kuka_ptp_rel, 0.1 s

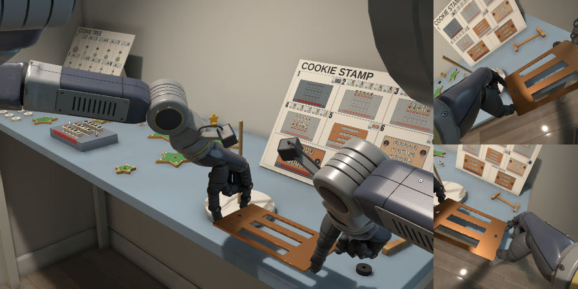R joints 19 45 -94 91 10 -63 90, 458 77 75, -1 34 -94, 100 1 -1, 32, tips 14 14 124, 15 79 125, 6 43 74, -10 40 66, -22 39 60. L joints 85 61 -113 104 36 -44 42, 455 282 78, -1 -9 -100, -100 -1 1, 32, tips 15 -15 124, 15 -80 125, 6 -44 74, -10 -40 66, -22 -39 60. Torso joints 699. Base. Camera -84 -233 473, 66 67 -34, 72 -70 0

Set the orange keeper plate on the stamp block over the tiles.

R: PTP_REL {A1 0.01, A2 0.11, A3 0.11, A4 -0.38, A5 0.33, A6 0.37, A7 -0.21}
R: GRIP(31.2)
L: PTP_REL {A1 -0.52, A2 -0.07, A3 0.23, A4 -0.41, A5 0.12, A6 -0.10, A7 0.02}
L: GRIP(31.5)
SET_base({forward -21.1, left 15.0, turn_left 0.00})
